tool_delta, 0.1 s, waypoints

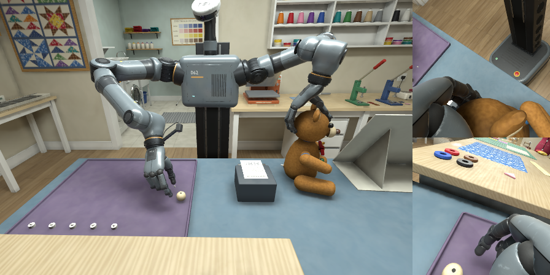R -125 413 522, 32 94 -5, -15 0 -99, 30, tips 17 14 123, 26 78 125, 6 44 75, -13 40 66. L 354 246 653, 42 90 -9, 86 -43 -28, 96, tips 17 14 121, 29 -103 124, 6 -106 124, -17 -98 121. Base. Camera 469, -1 42 91, 100 2 0

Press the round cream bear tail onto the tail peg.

R496499506501531499499t499500500i500500500m500500500r500500500 L500500498499500499491t501453501i496539501m498526500r503508500
